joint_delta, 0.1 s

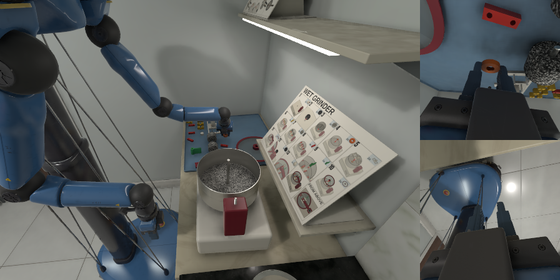R joints 0 -36 115 0 -80 0, 204 -216 38, -1 0 -100, 0 -100 0, 26. L joints 8 19 62 -27 -71 -107, 566 383 56, 12 45 -88, -96 26 0, 29. Torso joints 786. Base. Camera 409 -620 758, 4 80 -59, 100 -8 -4

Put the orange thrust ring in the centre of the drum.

L453493566505439488471 B500500500
